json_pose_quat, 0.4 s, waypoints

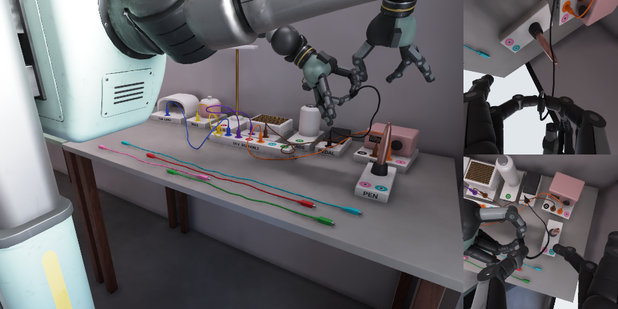R 530 -430 1079, 40 14 -90, 33 -94 1, 40, tips 0 -30 145, 23 102 129, 0 28 146, -23 102 129. L 536 -380 1021, 0 -82 -57, 79 -35 50, 7, tips 0 15 129, 23 -82 143, 0 -10 131, -23 -91 138. Base. Camera -255 -529 1180, 77 50 -39, 54 -84 -1
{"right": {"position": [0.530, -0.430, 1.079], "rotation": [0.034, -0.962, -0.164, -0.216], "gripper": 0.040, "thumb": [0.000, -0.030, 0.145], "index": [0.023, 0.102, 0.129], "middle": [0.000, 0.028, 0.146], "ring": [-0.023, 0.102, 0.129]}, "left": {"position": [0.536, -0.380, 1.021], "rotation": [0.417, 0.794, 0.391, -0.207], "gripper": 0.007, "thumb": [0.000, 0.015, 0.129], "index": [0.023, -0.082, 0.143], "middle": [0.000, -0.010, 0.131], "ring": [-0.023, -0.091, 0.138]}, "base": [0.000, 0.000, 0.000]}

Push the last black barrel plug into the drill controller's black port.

{"right": {"position": [0.529, -0.429, 1.079], "rotation": [0.033, -0.961, -0.165, -0.220], "index": [0.023, 0.101, 0.130], "ring": [-0.023, 0.102, 0.130]}, "left": {"position": [0.540, -0.420, 1.026], "rotation": [0.467, 0.775, 0.368, -0.215], "gripper": 0.000, "thumb": [0.000, 0.011, 0.127], "middle": [0.000, -0.005, 0.128], "ring": [-0.023, -0.092, 0.138]}}
